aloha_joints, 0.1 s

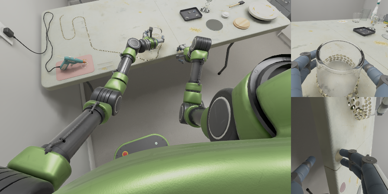R joints 28 14 103 7 -103 -26, 621 -434 8, 82 0 -57, 57 0 82, 53, tips 0 -62 146, 12 8 146, -12 8 146. L joints -32 44 44 70 -46 26, 745 -298 69, 77 -54 -34, -58 -82 0, 86, tips 0 52 145, 12 -50 146, -12 -53 146. Torso joints 432. Camera 91 -21 674, 39 -13 -91, -31 -95 0
[-0.567, 0.775, 0.772, 1.229, -0.802, 0.455, 0.68, 0.000, 0.052, 0.145, 0.012, -0.050, 0.146, -0.012, -0.053, 0.146, 0.491, 0.239, 1.790, 0.126, -1.791, -0.452, 0.42, 0.000, -0.062, 0.146, 0.012, 0.008, 0.146, -0.012, 0.008, 0.146, 0.432]

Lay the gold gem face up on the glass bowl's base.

[-0.567, 0.775, 0.774, 1.228, -0.803, 0.456, 0.57, 0.000, 0.042, 0.146, 0.012, -0.043, 0.147, -0.012, -0.045, 0.147, 0.493, 0.251, 1.785, 0.128, -1.804, -0.459, 0.41, 0.000, -0.062, 0.146, 0.012, 0.006, 0.145, -0.012, 0.007, 0.146, 0.432]
